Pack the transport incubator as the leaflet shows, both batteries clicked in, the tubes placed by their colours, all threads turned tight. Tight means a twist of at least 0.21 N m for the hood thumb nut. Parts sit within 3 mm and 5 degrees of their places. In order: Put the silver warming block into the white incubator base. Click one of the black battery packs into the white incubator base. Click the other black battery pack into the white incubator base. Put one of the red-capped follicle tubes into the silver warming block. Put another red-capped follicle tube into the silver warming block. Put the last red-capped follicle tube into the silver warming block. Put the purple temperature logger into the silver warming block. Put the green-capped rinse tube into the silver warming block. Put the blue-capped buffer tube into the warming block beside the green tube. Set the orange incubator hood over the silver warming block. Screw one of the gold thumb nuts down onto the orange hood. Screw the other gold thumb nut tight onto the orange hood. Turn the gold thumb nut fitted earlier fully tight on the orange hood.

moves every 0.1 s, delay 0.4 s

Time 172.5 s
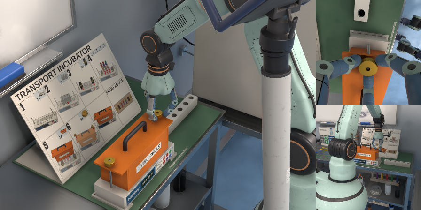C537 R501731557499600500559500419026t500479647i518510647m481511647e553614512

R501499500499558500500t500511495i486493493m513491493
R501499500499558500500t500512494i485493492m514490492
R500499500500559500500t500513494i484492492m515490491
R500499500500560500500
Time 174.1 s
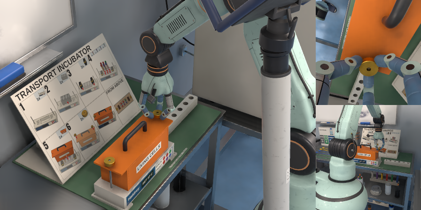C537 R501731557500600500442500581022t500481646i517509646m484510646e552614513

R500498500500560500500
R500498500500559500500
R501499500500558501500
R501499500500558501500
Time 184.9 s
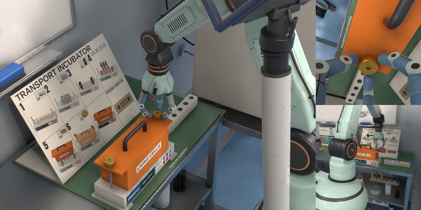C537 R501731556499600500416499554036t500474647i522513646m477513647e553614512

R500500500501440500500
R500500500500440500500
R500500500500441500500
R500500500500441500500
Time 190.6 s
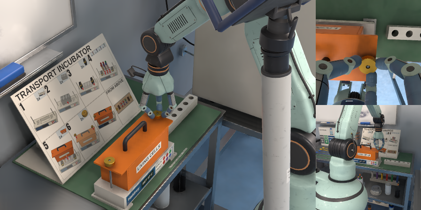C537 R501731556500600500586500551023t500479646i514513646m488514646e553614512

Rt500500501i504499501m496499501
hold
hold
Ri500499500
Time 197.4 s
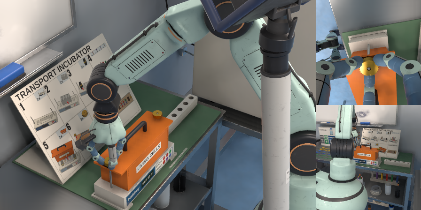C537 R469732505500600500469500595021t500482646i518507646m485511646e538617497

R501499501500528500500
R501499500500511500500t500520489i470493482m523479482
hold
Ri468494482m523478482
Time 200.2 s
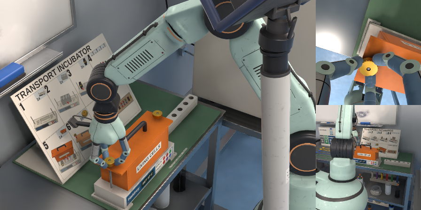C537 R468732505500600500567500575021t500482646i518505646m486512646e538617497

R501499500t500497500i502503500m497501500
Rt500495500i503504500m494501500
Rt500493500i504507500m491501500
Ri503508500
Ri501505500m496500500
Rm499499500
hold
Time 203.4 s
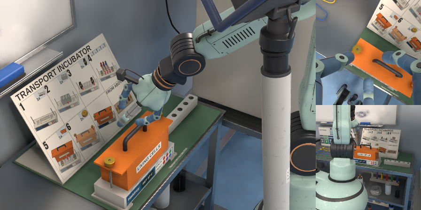C537 R482695507445582517543511590049t500467647i528516646m471517646e593602489

hold
hold
hold
hold
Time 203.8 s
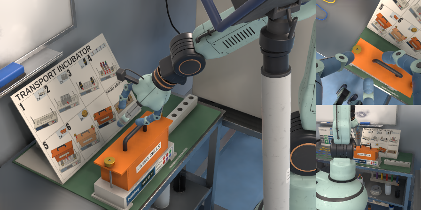C537 R482695507445582517543511590049t500467647i528516646m471517646e593602489

done
